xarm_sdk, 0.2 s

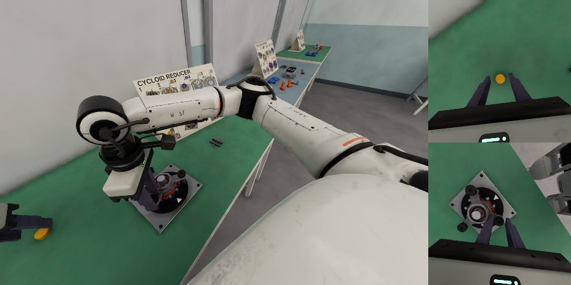R 390 -23 84, 0 0 -100, -86 51 0, 33. L 524 267 44, 34 -5 -94, -16 -99 0, 53. Base. Camera 137 -49 466, 60 -44 -67, -59 -81 0
right.set_servo_cartesian([389.6, -23.3, 83.9, 179.9, -0.2, -121.0])
right.set_gripper_position(220)
left.set_servo_cartesian([524.2, 266.7, 43.6, -179.7, -20.1, -9.5])
left.set_gripper_position(352)
base.move(0.0, 0.0, 0.0)

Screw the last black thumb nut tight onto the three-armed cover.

right.set_servo_cartesian([389.7, -23.4, 83.0, 179.8, -0.3, -109.9])
right.set_gripper_position(88)
left.set_servo_cartesian([524.3, 266.8, 43.4, -179.7, -20.1, -9.5])
base.move(-0.2, 0.0, 0.0)
